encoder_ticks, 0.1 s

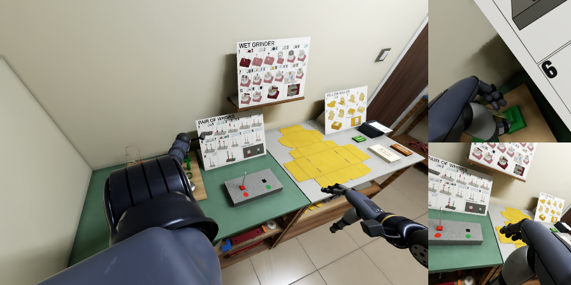R joints 61 21 -74 94 -117 44 -158, 522 111 279, -8 35 -93, 62 75 23, 96, tips 15 -12 123, 21 106 124, 4 106 125, -13 107 122, -28 104 102. L joints -4 31 49 68 4 -58 35, 275 762 64, 1 0 -100, -14 -99 0, 23, tips 15 -28 125, 23 -66 126, 7 -66 125, -10 -40 66, -21 -39 60. Torso joints 832. Base. Head 61 42. Camera 91 74 770, 36 65 -67, 88 -48 0
2747,2285,1209,3117,711,2545,250,96,15,-12,123,21,106,124,4,106,125,-13,107,122,-28,104,102,1998,2404,2611,2823,2090,1385,2442,23,15,-28,125,23,-66,126,7,-66,125,-10,-40,66,-21,-39,60,832,0,0,2048,2745,2523

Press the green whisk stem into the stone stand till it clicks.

2747,2285,1209,3117,711,2545,250,96,15,-12,123,21,106,124,4,106,125,-13,107,122,-28,104,102,1997,2404,2611,2824,2090,1385,2443,16,15,-35,125,23,-60,126,7,-62,126,-10,-40,66,-21,-39,60,832,0,0,2048,2745,2523
